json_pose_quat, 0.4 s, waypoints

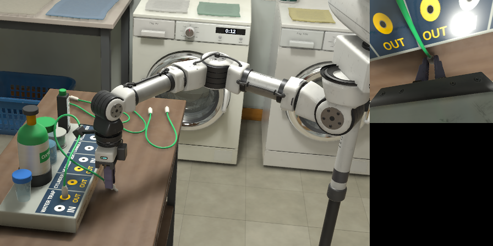R 836 -30 870, -2 0 -100, -27 -96 1, 14. Base. Camera 894 1297 1735, -17 -87 -46, -99 16 5
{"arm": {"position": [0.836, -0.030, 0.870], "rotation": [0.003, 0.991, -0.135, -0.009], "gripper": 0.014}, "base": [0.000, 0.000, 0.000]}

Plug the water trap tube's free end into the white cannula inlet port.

{"arm": {"position": [0.818, -0.050, 0.927], "rotation": [0.017, 0.989, -0.100, 0.108], "gripper": 0.000}}
